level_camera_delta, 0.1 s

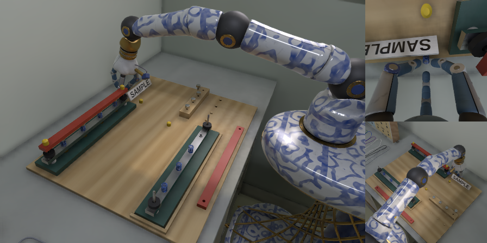R -201 521 877, -24 96 14, -86 -14 -49, 25, tips 0 -20 146, 17 10 147, -18 11 147. Base. Camera 564, 4 61 79, 100 -6 0

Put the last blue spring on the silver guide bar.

R500506499500500500499t500500500i499500499m500500500 B500500500
